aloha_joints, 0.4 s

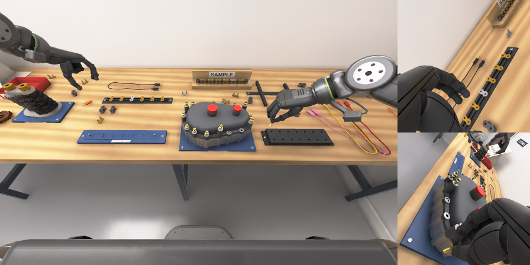R joints 118 78 -116 117 125 -54 -51, 435 -235 1013, 11 10 -99, 22 97 12, 0, tips 12 33 104, 20 44 104, 5 46 106, -8 35 47, -19 35 43. L joints 110 73 -96 95 97 -65 0, 543 361 1072, 0 -1 -100, -92 39 0, 46, tips 13 -10 104, 20 -69 105, 5 -68 105, -8 -34 55, -18 -33 50. Torso joints 688. Base. Head 0 53. Camera 127 0 1350, 60 0 -80, 0 -100 0
[1.917, 1.268, -1.683, 1.658, 1.699, -1.131, -0.001, 0.57, 0.013, -0.010, 0.104, 0.020, -0.069, 0.105, 0.005, -0.068, 0.105, -0.008, -0.034, 0.055, -0.018, -0.033, 0.050, 2.064, 1.355, -2.020, 2.038, 2.176, -0.943, -0.884, 0.00, 0.012, 0.033, 0.104, 0.020, 0.044, 0.104, 0.005, 0.046, 0.106, -0.008, 0.035, 0.047, -0.019, 0.035, 0.043, 0.688, 0.000, 0.000, 0.000, 0.002, 0.921]

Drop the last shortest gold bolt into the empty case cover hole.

[1.919, 1.269, -1.682, 1.659, 1.700, -1.133, -0.001, 0.57, 0.012, -0.010, 0.104, 0.020, -0.069, 0.105, 0.005, -0.069, 0.105, -0.008, -0.033, 0.055, -0.018, -0.032, 0.050, 1.957, 1.112, -1.979, 2.011, 2.300, -0.879, -1.098, 0.00, 0.013, 0.043, 0.101, 0.019, 0.041, 0.103, 0.005, 0.040, 0.102, -0.008, 0.035, 0.048, -0.019, 0.035, 0.043, 0.687, 0.000, 0.000, 0.000, 0.001, 0.921]
